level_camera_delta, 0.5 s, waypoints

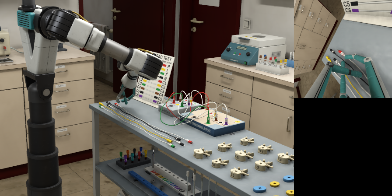R -134 719 2383, -33 79 52, 42 62 -66, 40, tips 0 53 154, 12 6 200, -11 7 199. Base. Camera 763, 0 28 96, 100 -2 0

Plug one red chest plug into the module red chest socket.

R488532523500501500499i500500500m500500500 B500500500
